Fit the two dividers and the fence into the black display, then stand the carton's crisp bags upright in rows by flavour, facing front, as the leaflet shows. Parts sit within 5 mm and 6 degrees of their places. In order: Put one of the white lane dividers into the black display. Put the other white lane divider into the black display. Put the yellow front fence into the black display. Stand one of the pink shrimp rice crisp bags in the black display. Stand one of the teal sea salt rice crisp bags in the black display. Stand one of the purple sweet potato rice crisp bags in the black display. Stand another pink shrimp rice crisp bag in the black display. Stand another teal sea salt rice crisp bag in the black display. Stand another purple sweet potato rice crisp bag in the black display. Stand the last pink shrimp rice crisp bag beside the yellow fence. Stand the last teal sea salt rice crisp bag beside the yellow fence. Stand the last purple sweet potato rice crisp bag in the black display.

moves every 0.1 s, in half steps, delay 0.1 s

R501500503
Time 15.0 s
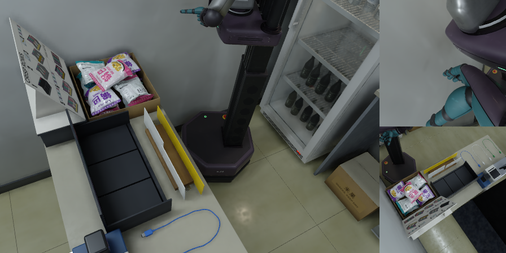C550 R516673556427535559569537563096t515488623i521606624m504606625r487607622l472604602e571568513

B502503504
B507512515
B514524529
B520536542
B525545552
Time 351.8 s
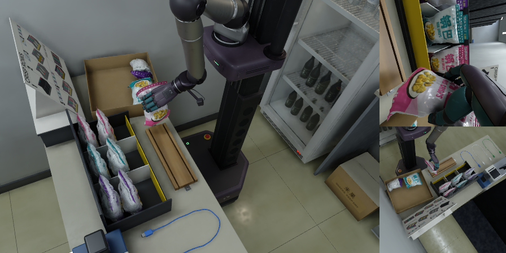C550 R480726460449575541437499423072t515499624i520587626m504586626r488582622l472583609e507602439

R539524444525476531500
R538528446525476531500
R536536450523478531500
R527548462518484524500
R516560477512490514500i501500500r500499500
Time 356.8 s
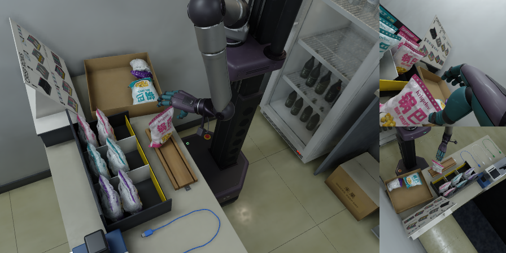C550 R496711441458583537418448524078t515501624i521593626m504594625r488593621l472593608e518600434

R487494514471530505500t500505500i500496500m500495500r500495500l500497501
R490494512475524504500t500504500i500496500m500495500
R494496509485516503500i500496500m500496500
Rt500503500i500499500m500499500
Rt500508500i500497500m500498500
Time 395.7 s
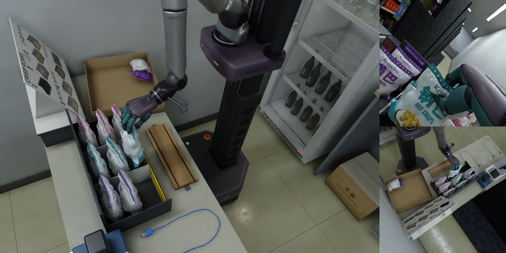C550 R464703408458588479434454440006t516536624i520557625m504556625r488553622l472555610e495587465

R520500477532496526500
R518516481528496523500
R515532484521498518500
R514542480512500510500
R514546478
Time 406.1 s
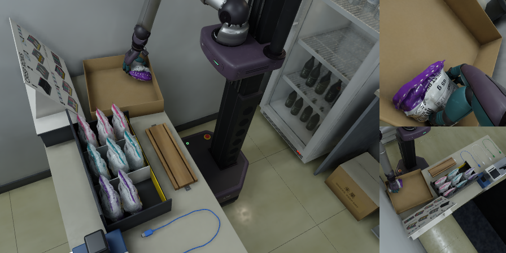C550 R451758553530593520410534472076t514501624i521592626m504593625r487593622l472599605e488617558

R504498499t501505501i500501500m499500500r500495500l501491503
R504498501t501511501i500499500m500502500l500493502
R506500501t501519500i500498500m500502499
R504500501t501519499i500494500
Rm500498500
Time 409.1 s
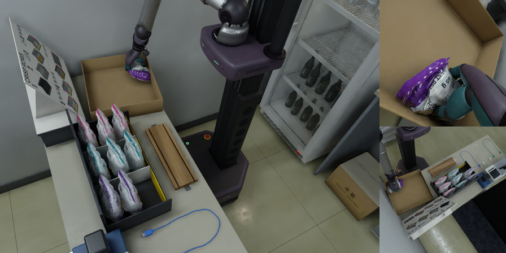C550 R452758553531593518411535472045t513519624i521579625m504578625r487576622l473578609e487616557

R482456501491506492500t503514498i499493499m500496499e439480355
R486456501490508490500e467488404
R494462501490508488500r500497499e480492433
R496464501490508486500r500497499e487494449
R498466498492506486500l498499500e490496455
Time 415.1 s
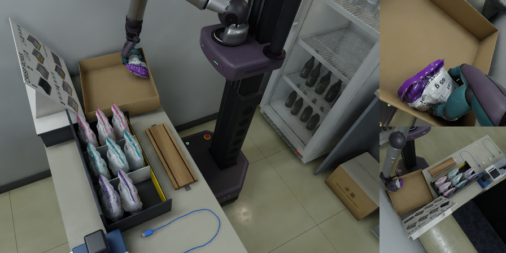C550 R450747552544590506414544474044t517518625i521579626m504576625r488575622l473574610e472612523

hold
R492498499500496500500
R482500501500492500500t499507499
R473500501500490500500t499508499i500496499
R471502503500490500500
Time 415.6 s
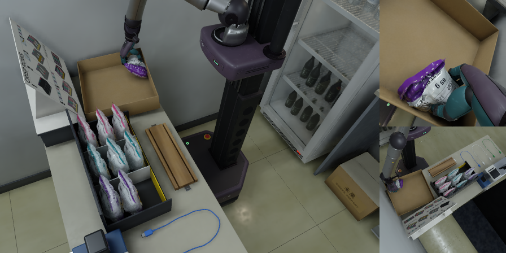C550 R448747552544590507415544471045t517518625i521579626m504576625r488575622l473574610e471613522

R471502501500490500500
R471502501500490500500
R471500501500490502500
R471500501500490502500
R482500501t498506499i501497500
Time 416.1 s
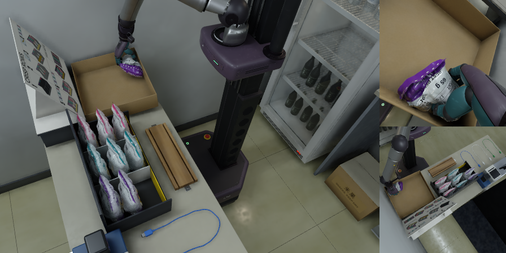C550 R441748553543590510417544465044t517518625i520578625m504576625r488575622l473574610e470617520

hold
R500498500500498500500
R502498500
Rt499507499
hold
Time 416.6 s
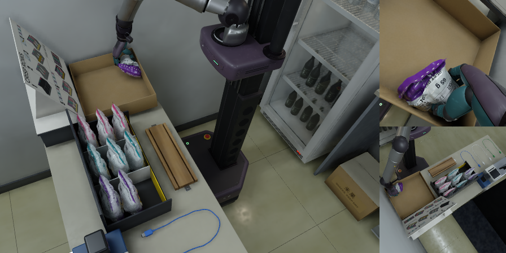C550 R439749553543590511418544463044t517518625i521579626m504576625r488575622l473574610e469619520

hold
hold
hold
Rt499507499i500496500
hold
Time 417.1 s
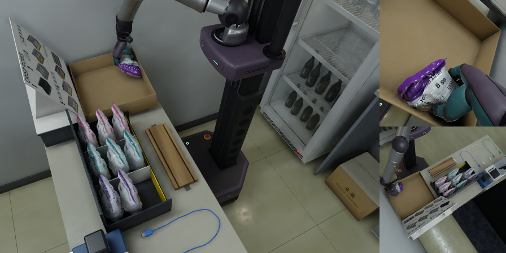C550 R439749553543590511418544463044t517519625i521579626m504576625r488575622l473574610e469619520

Rt498508499
Rt498507499
Rt498506499
hold
Rt498505499
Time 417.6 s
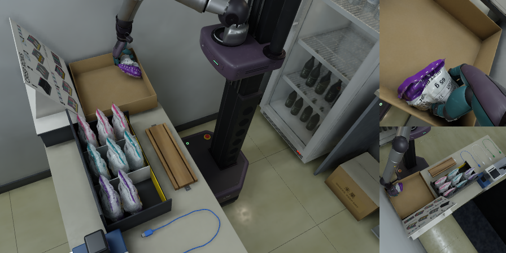C550 R439749553543590511418544463043t517519625i521579626m504576626r488575622l473574610e469619520

hold
Rt499505500i500497500
hold
Rt499506499
Ri501496499
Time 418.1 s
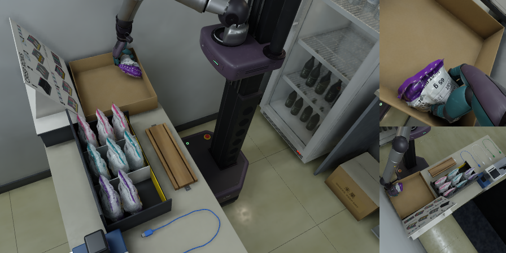C550 R439749553543590511418544463045t516517625i520579626m504576626r488575622l473574610e469619520

hold
hold
Rt499510499i500495500
Rt499514498i500493499m500497499
Rt499514498
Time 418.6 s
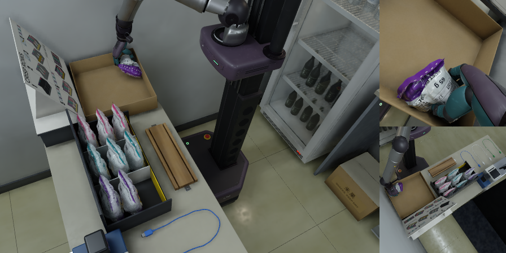C550 R439749553543590511418544463043t517519625i520579626m504576625r488575622l473574610e469619520

Rt499511498
Rt499507499i501496500m500498500
Rt499505499i501497500m500499500
Rt499504499i501498500
hold
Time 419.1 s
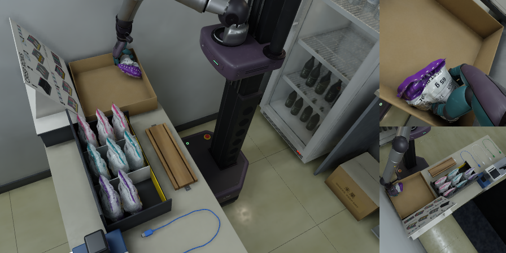C550 R439749553543590511418544463042t517520625i521578626m504575625r488575622l473574610e469619520

Rt499505499m500499500
Ri500497500
hold
Rt499508499i500496500
Rt499511499i500494500m500498500
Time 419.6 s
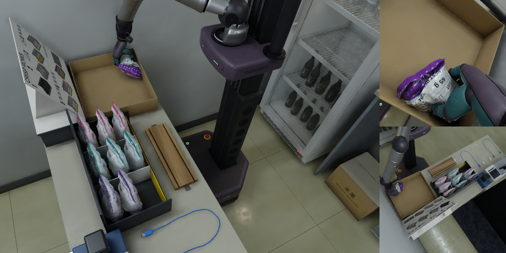C550 R439749553543590511418544463044t517518625i520579626m504576625r488575622l473574610e469619520

Rt499512498i500493499m500497499
hold
Rt499508499i501495499m500498500
Rt499506499i501497499
Rt499505499m500499500
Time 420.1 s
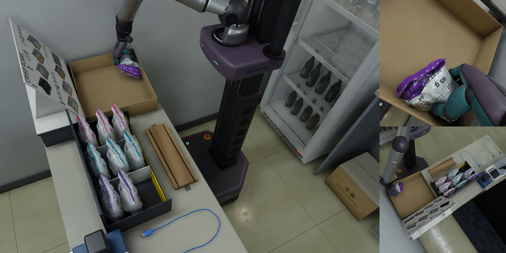C550 R439749553543590511418544463041t517520625i520578625m504575625r488575622l473574610e469619520

Rt499505499i501497500
Rm500499500
hold
Rt499510499i500494500m500498500
Rt499512498i500494499
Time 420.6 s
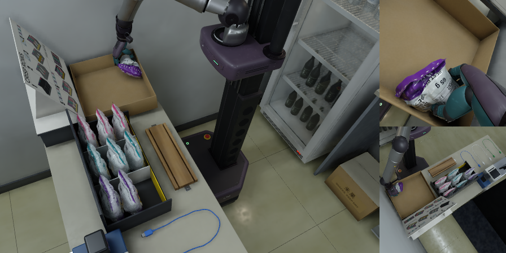C550 R439749553543590511418544463045t516518625i521579626m504576625r488575622l473574610e469619520

hold
Rt499509498
Rt499507499i500496500
Rt499506500i500497500
Rt499505500m500499500
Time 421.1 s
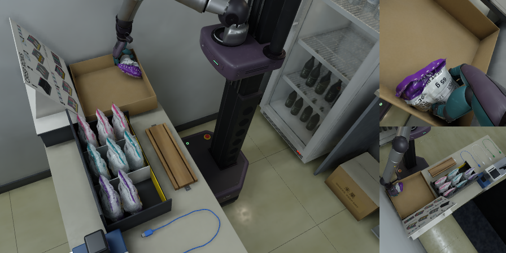C550 R439749553543590511418544463043t516519624i520579626m504576625r488575622l473574610e469619520

hold
Ri501497500
hold
Rt499506499
hold
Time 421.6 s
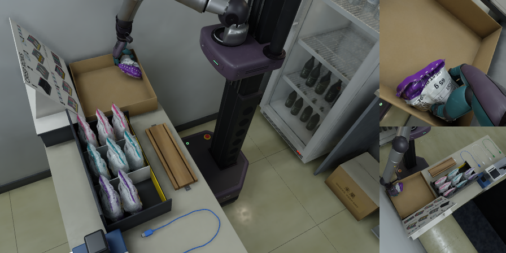C550 R439749553543590511418544463046t516517625i521580626m504576626r488575622l473574610e469619520

hold
R504504499502498502500t499508499
R507516497507496507500t500512498i500494499m500497499
R509526496512494510500t500516497i500492499m500496499
R509532496514492513500
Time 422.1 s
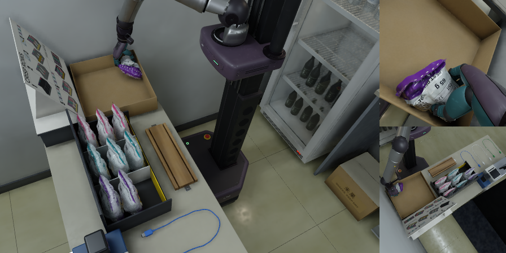C550 R439750553541590514418543463044t516518625i520579626m504576625r488575622l473574610e469619520

R507530495512492510500t500512498e503504519
R507528497509494508500t499508499i501495500m500498500e504506523
R505522497505498505500t499506500i501496500m500499500
R504518499t499505500i501497500
R503518496t499506499
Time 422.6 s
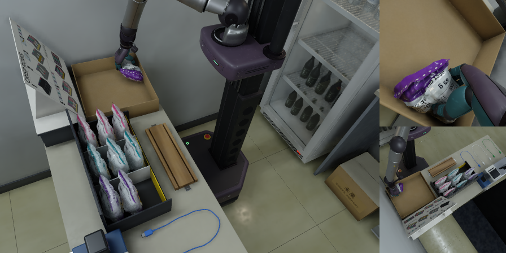C550 R440757553535591522417541463043t516519625i521578626m504575625r488575622l473574610e470620523

R504518499t500507499m500499500
R504516499t500506499i500497500
hold
R506508499t500511499i500496500
Rt501516498i500494499m500497499
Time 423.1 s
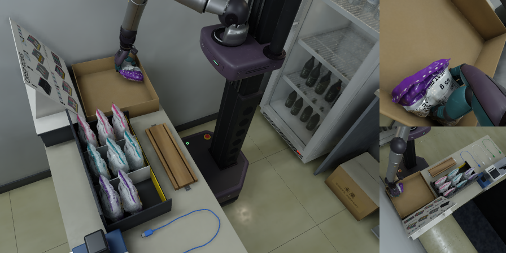C550 R439759553535591523416541463047t515515625i521579626m504575625r488575622l473573610e469622524

Rt502519497i500492499
Rm500497499r500498500
R500508498500498502500t501517498i500497499m500499500r500499500
Rt502514498
Rt504513499i501500500m500501500
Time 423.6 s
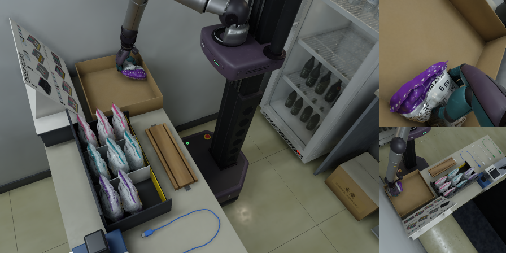C550 R441759553535591523417542463044t512515625i521574625m504573625r488573622l473573610e469622524

Rt502512499
Ri500499500
Rt502514499i500497500m500499500r500499500
Rt503519497i499495499m500497499
Rt503522497i499493499r500498500
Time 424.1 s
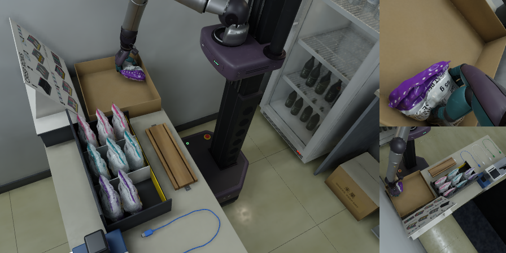C550 R440759553535591523417541463047t513514625i521577625m504575625r488574622l473573610e469622524

R500504498
hold
Rt499518497i500496500r500499500
Rt498515498i500497500
Rt497513498i500498500m500500501
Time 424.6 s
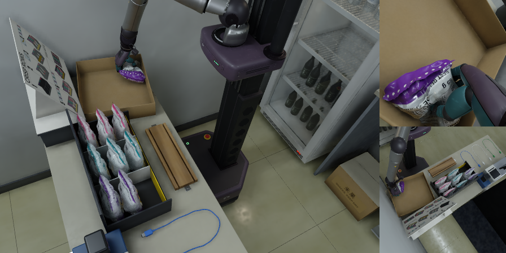C550 R441759552535591523417541463043t518517625i521576625m504573624r488572622l473573610e469622523

Rt497511499
Ri500498500
Rr500499500
Rt498516498i500496499m500499499
Rt497518497i500495499
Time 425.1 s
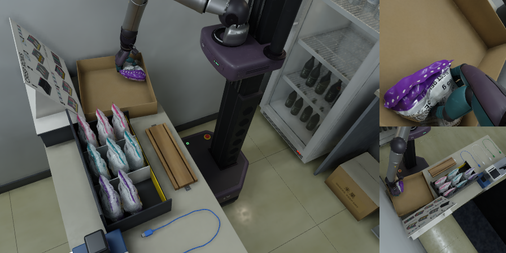C550 R440759553535591523417541463046t515514625i521577625m504574626r488571622l473573610e469622523

Rt502517498
Rt502515498i500496500
Rt502513499
Ri500497500
Rt501513499
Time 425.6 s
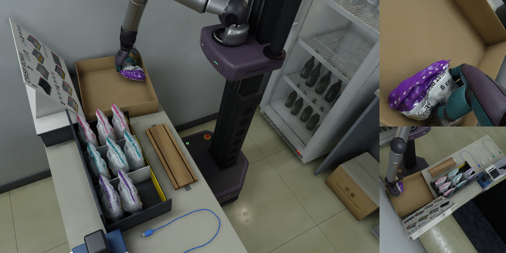C550 R440759553535591523417541463044t514516625i521576625m504574625r488571622l473573610e469622524

Rt502512499
Ri500498500
Rt501517498i500498500r500499500
Rt500520497i500496499
Rt501521497i500495499m500498500
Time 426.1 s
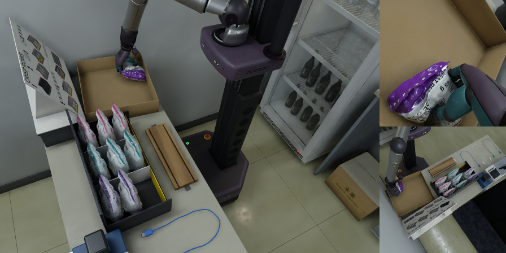C550 R440759553535591523417541463046t514513625i521575625m504574625r488571622l473573610e469622524

Rt502520497
Rt503516498i500498500m501499500
Rt503513499i500499500
Rt503511499i500500501m501500500
Rt503510499
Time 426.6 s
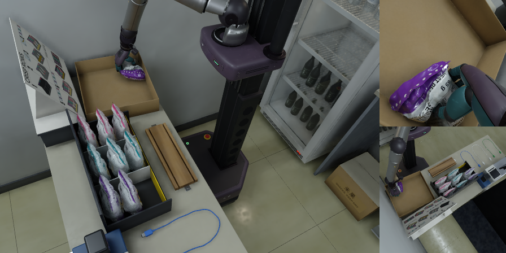C550 R440759553534591523417541463044t512515625i521575625m504574625r488571622l473573610e469622524

Ri500499500
Ri500499499
Rt502516499i500498499
Rt502520498i500496500m500498500
Rt502522497i500494499m500497499
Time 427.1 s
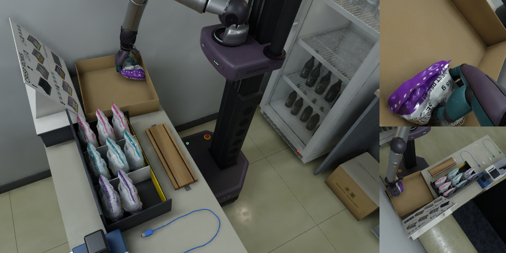C550 R440759553535591523417541463046t515514625i521576625m505574625r488570622l473573610e469622524

hold
Rt502517498i500498500m500499500
Rt503512499i500501500m499500500
Rt503510499m499501500
Rt502509499
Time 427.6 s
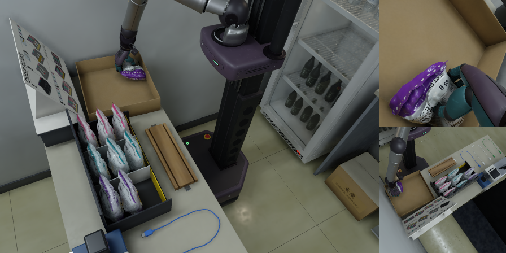C550 R440759553534591523417541463042t513517625i521575625m504574625r488571622l473573610e469622524

Rt503509499i501500500
hold
Rt503514499i500499500
Rt503519498i500496500m501498500
Rt503524497i499495500m501497500
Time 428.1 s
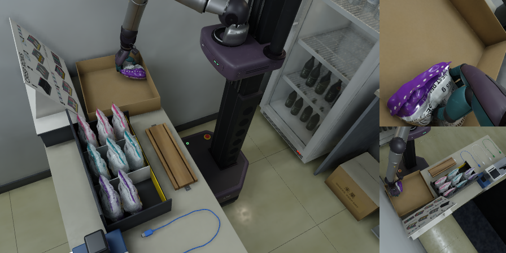C550 R440759553535591523417541463047t514513625i521576625m504575625r488570622l473573610e469622524

hold
Rt503519497i500496499
Rt503514498i500499499m500499500
R501504496t502510499i500499500m499500500
R492504490t503510499m500501500
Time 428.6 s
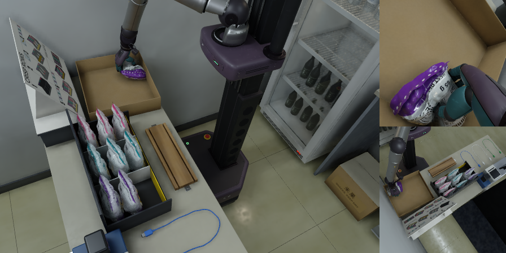C550 R440759554535591524417541463042t513516625i521574625m504573625r488570622l473573610e469622524

R484504487t503510499i501500500
R486506489t502510499
R487510492t501510499i501500500
R491514492t501515499i500499500
R497516495498500498500t502520498i499497500m500498500
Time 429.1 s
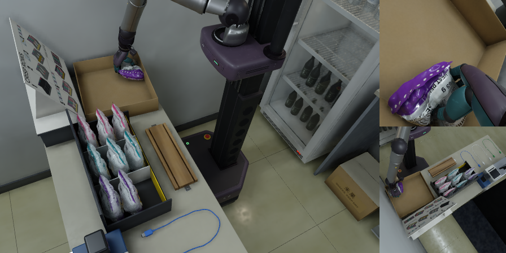C550 R438760551535591523417541463047t516513625i522576625m504574625r488570622l473573610e469623522

R498518498501500494500t501523497i499496500m500497500
R500518498504502487500
R498516498505502483500t501519498i500498500
R498510498508502479500t501514499i500499500m500500499
R494506501508502479500t498512499i500502500m500501500
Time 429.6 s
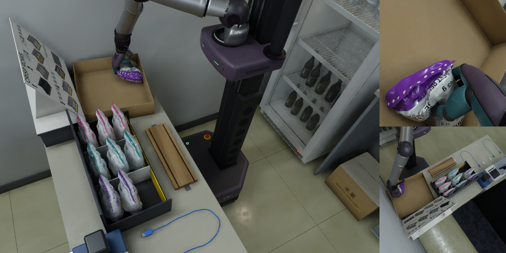C550 R437760551542587525420549465040t517517625i521572625m504572625r488570622l473573610e466628514

R492502499508502477500t498511499m500502500
R490504498508502477500t497512499i500505501
R489502494508502477500t499511498
R493506493511502475500t500512499i500505501
R493508495509502475500t500512499
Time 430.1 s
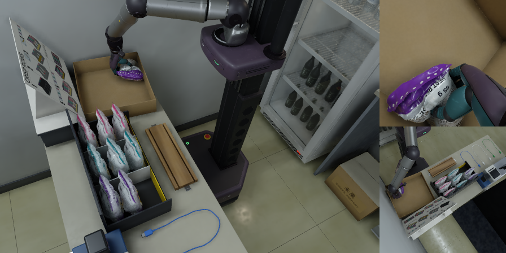C550 R436760551556578529429563469044t515511625i521571625m505570624r488570622l473573610e465637503

R493506495509502475500t501514499i500503500
R496506499508502479500i500501500
hold
hold
Rt499513499
